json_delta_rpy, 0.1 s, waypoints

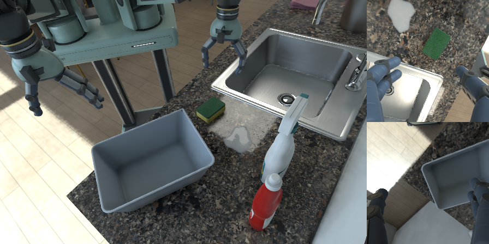R 644 16 295, 0 0 -100, 0 100 0, 126, tips 0 -75 146, 12 74 147, -12 74 147. L 455 424 188, 13 -11 -98, -46 -89 4, 88, tips 0 54 146, 12 -51 147, -12 -51 147. Camera 1052 296 639, -66 -4 -75, 10 99 -13

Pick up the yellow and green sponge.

{"right": {"position": {"x": 0.3, "y": 0.2, "z": -0.3}}, "left": {"position": {"x": 14.4, "y": -41.3, "z": -92.1}, "rotation": {"roll": -2.6, "pitch": -8.9, "yaw": -23.4}, "grip": 0.67, "thumb": {"thumb_x": 0.0, "thumb_y": -3.2, "thumb_z": -0.5}, "index": {"index_x": 0.0, "index_y": 0.8, "index_z": 0.1}, "middle": {"middle_x": 0.0, "middle_y": 0.8, "middle_z": 0.1}}}
